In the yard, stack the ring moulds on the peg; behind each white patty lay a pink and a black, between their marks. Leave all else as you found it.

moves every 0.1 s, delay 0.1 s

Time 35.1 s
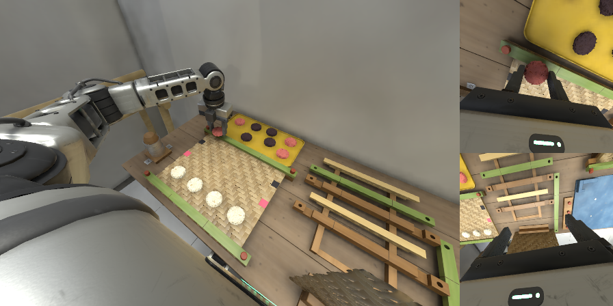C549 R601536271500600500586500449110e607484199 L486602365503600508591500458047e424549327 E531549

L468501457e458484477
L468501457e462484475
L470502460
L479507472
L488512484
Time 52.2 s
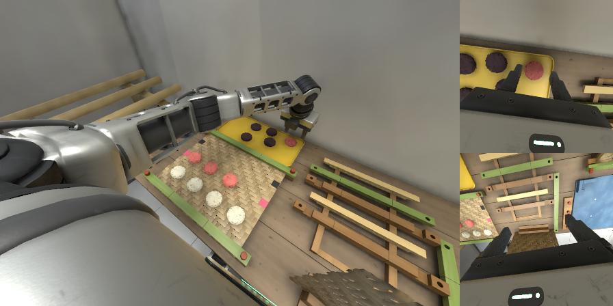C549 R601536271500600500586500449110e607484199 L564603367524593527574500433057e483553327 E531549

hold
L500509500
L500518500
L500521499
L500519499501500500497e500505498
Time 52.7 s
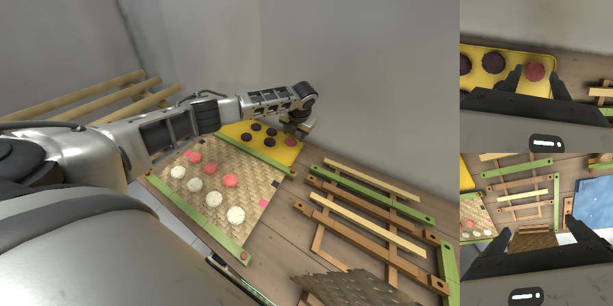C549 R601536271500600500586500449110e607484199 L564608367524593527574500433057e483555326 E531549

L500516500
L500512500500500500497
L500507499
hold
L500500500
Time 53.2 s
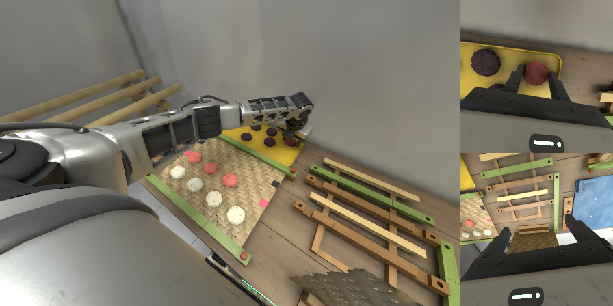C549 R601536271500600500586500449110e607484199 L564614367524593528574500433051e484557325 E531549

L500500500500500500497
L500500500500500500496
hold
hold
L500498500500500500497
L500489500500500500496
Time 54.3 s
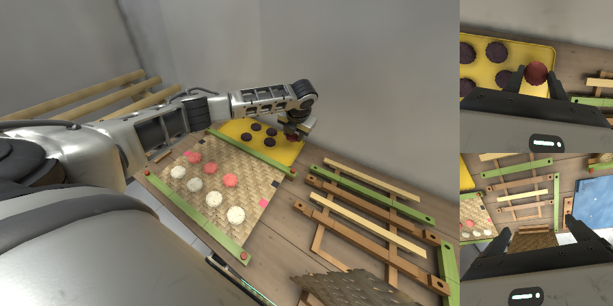C549 R601536271500600500586500449110e607484199 L559602360525593529575500434047e477554328 E531549

L467501459499496500500e466507505
L467501459499496501500
L467501458500496501500
L467502458500496501500
L467502458499496500500
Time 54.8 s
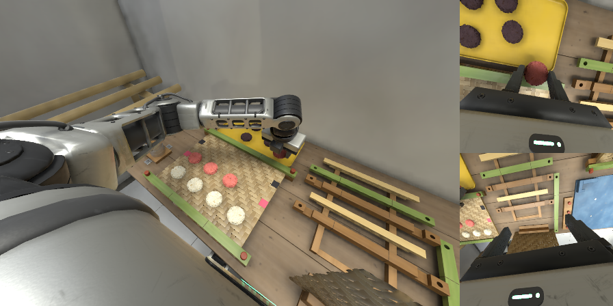C549 R601536271500600500586500449110e607484199 L542602338523593530580500440047e460559331 E531549

L467501458499496500500
L467501459500496501500e484505498
L468501459500496501500
L468501459499496501500
L470503461499496501500
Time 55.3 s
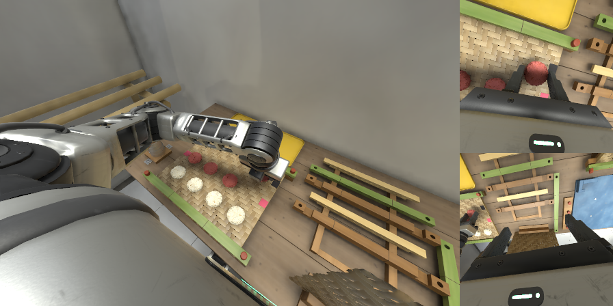C549 R601536271500600500586500449110e607484199 L524602315520593532584500446047e449562329 E531549

L479508473
L489512486500499500500
L496509495
L499504498
hold
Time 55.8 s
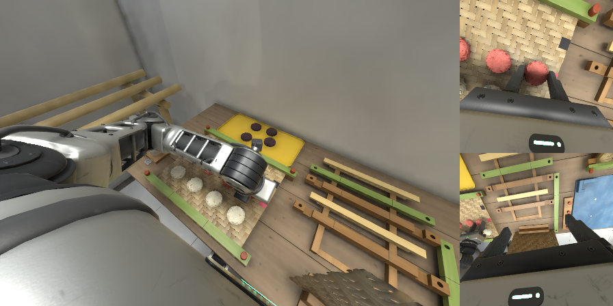C549 R601536271500600500586500449110e607484199 L516605305519593532586500449047e446567326 E531549

hold
L500505500
L500510500
L500511500
L500508500500500500510
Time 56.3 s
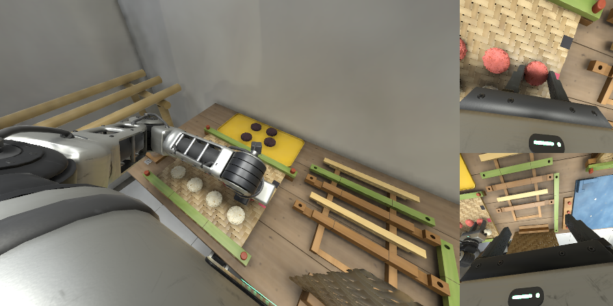C549 R601536271500600500586500449110e607484199 L516608305519593532586500449047e446568326 E531549

L500504500
hold
hold
L500498500
L501487501e504492505
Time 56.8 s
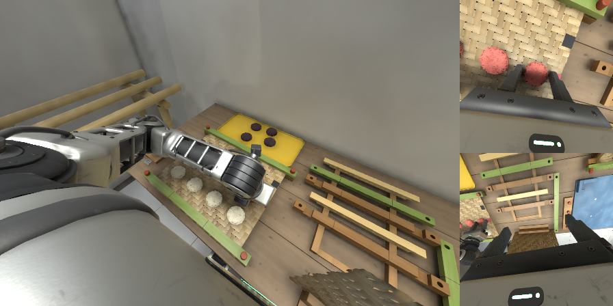C549 R601536271500600500586500449110e607484199 L516610305519593532586500449057e445569325 E531549

L503477507499500500500
L510481523497501502500
L517491540495502504500
L520498549494502504500
L521501551494502504500
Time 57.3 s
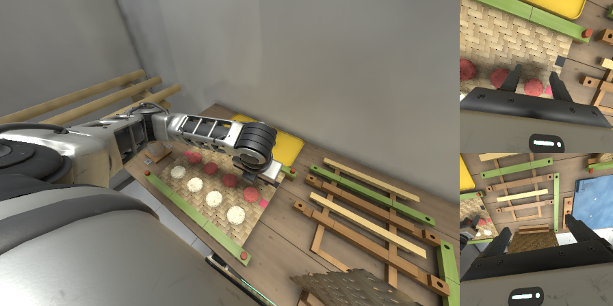C549 R601536271500600500586500449110e607484199 L522602318516595527585500447057e446563328 E531549

L521501550494502504500
L521501550494502504500
L521502550494503504500
L522502550495503504500
L521501549495502504500e533486502
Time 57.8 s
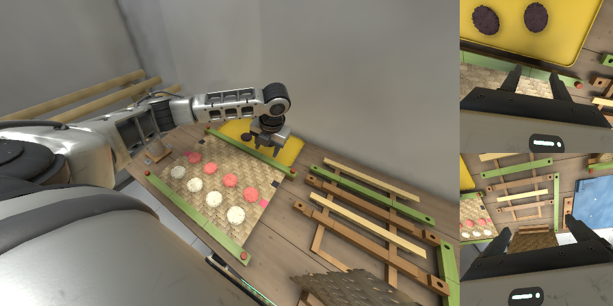C549 R601536271500600500586500449110e607484199 L533603345509599514582500443057e455558331 E531549

L520501546495502503500
L516501537496502503500
L511501526498501502500
L506501515
hold
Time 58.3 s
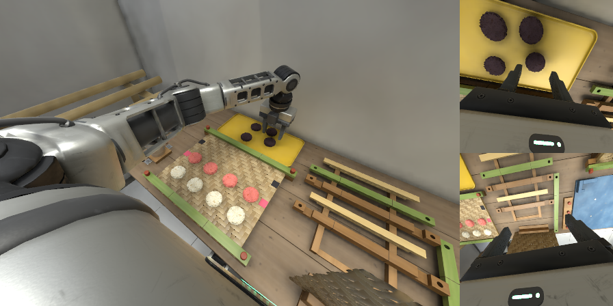C549 R601536271500600500586500449110e607484199 L541603365505600506581500441057e473551331 E531549

hold
hold
hold
hold
L500509500500501501500
L500518500
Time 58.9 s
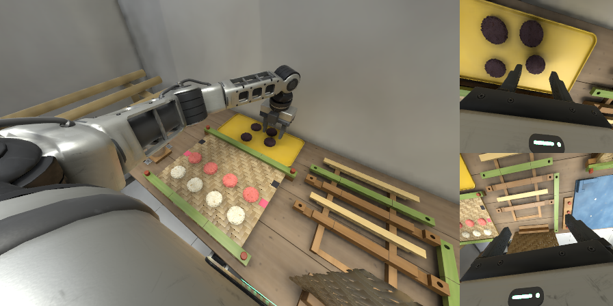C549 R601536271500600500586500449110e607484199 L542604366505600506581500441057e474551330 E531549

L500521500
L500519500499500500497
L500516499499500500496
L500513499500500500497
L500507500
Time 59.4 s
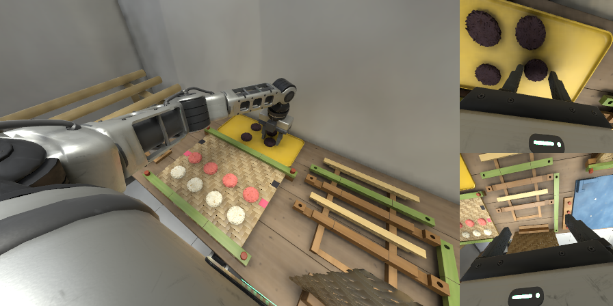C549 R601536271500600500586500449110e607484199 L541614366504600505580500440053e476555329 E531549

hold
hold
L500500500500500500497
L500500500500500500496
hold
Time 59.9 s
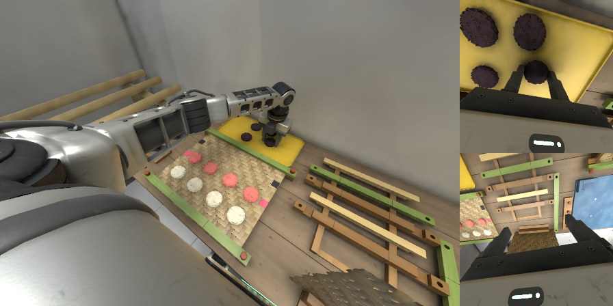C549 R601536271500600500586500449110e607484199 L542615366504600506580500440048e476556328 E531549

hold
L500500500500500500497
L500500500500500500496
L500498500500500500508
L500487500
L499475498
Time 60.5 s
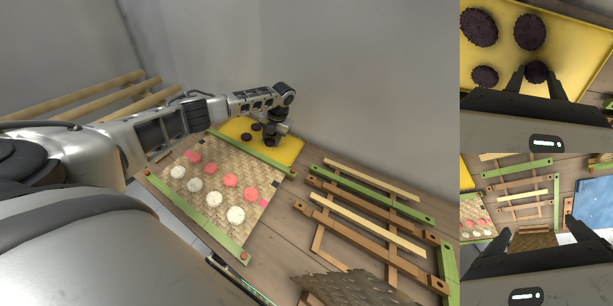C549 R601536271500600500586500449110e607484199 L541615366504600506580500440046e476556328 E531549

L495471485
L491474470e475495508
L486484458
L484495450
L484501447
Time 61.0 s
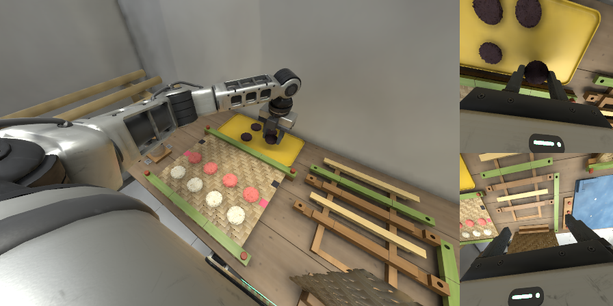C549 R601536271500600500586500449110e607484199 L538602354504600506580501440046e467553332 E531549

L484501447
L484501447
L484502450e488507498
L488508463
L493512479
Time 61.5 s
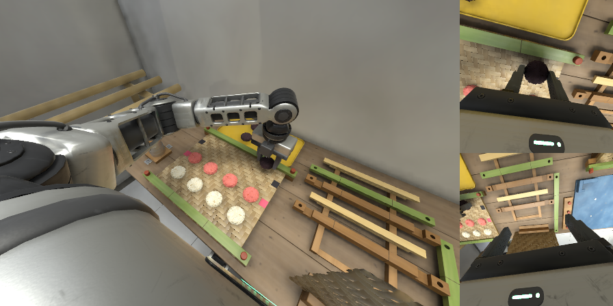C549 R601536271500600500586500449110e607484199 L530603326504600506580501440046e457559331 E531549

L498510491
hold
hold
hold
L500506499
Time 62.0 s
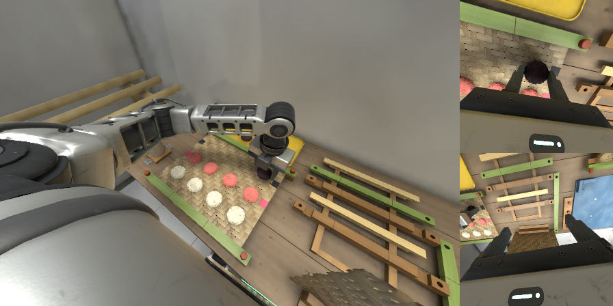C549 R601536271500600500586500449110e607484199 L528606321504600505580500440046e456561330 E531549

L500512499
L500512500
L500508500500500499510
hold
L500501500
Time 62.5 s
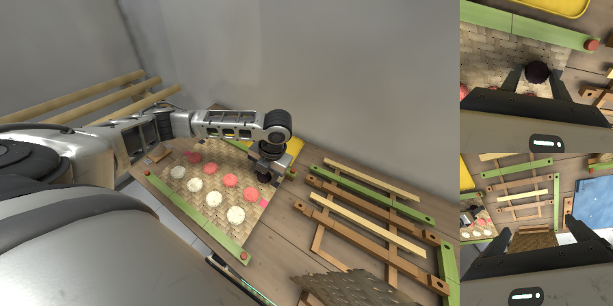C549 R601536271500600500586500449110e607484199 L528611320504600506580500440056e455563329 E531549

hold
L500498500
L500488501
L502479506501500500500
L507480522503500499500
L513488539504500497500
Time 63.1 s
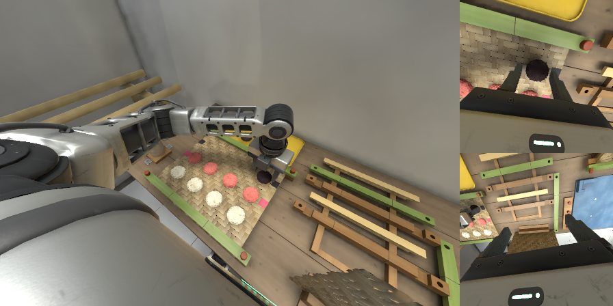C549 R601536271500600500586500449110e607484199 L528606321504600506580500440056e455561330 E531549

L515495550505500495500
L516499552506500495500
L516500553507500495500
L517500553507500495500e510492502
L517500553507500495500e512491502
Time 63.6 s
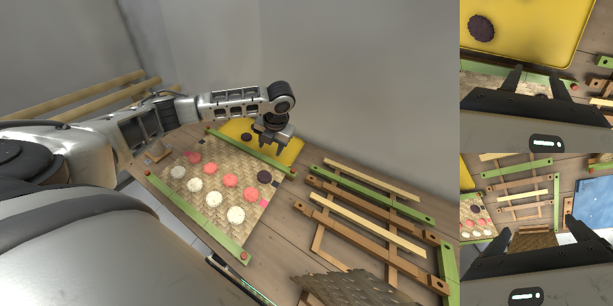C549 R601536271500600500586500449110e607484199 L536603347512598516580500440056e458557331 E531549

L516501553506500495500
L516501552506500495500
L515500549507500495500
L512500539506500496500
L509500527
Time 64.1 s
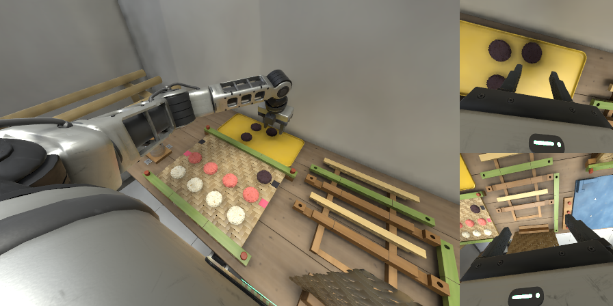C549 R601536271500600500586500449110e607484199 L544603375520594526580500440056e467553331 E531549

L505500514502500499500
hold
hold
hold
L500510500
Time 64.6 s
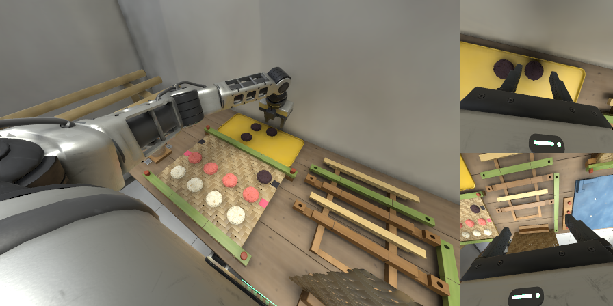C549 R601536271500600500586500449110e607484199 L547603382522593530580500440056e472552331 E531549

L500519500
L500522500
L499519500500500500497
L500516500
L500513500500500500497
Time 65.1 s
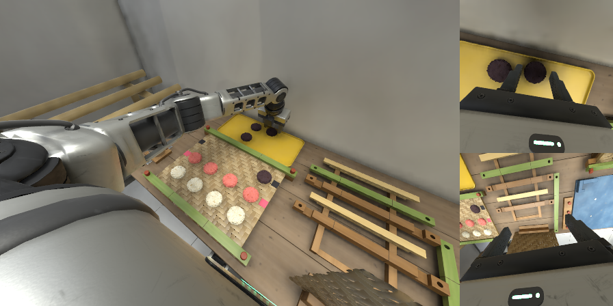C549 R601536271500600500586500449110e607484199 L546611383522593530580500440053e473556329 E531549

hold
L500502500
L500500500500500500497
hold
L500500500500500500497
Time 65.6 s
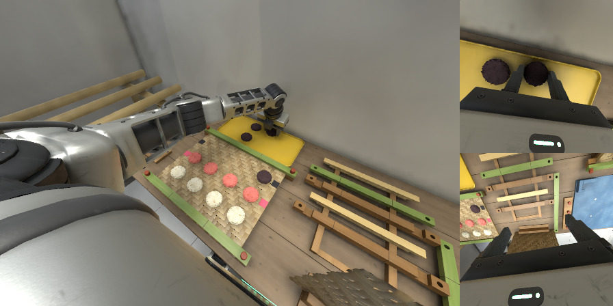C549 R601536271500600500586500449110e607484199 L547615383522593530580500440048e473557329 E531549

hold
L499498500
L499487500
L499475498
L492471487e479489509
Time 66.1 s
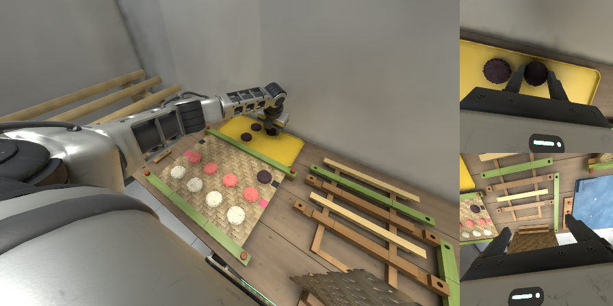C549 R601536271500600500586500449110e607484199 L546613382522593530580500440046e473557329 E531549

L482474474
L473484463
L469495457
L467501454
L467501454
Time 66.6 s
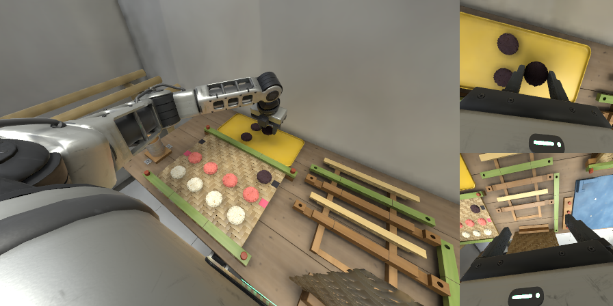C549 R601536271500600500586500449110e607484199 L536601367522593530580500440046e454555332 E531549

L468501454e463501495
L468501454
L467501454
L469503456
L478508468
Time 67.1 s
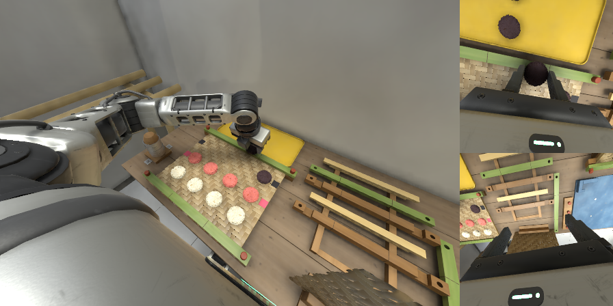C549 R601536271500600500586500449110e607484199 L518602342522593530580500440046e434556329 E531549

L488513482
L495510492
hold
hold
hold
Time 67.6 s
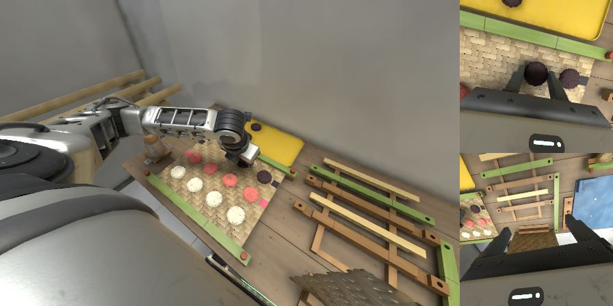C549 R601536271500600500586500449110e607484199 L512606333522593530580500440046e428558326 E531549

L501506501
L501511501
L500511500
L500508500500500500510
L500504500
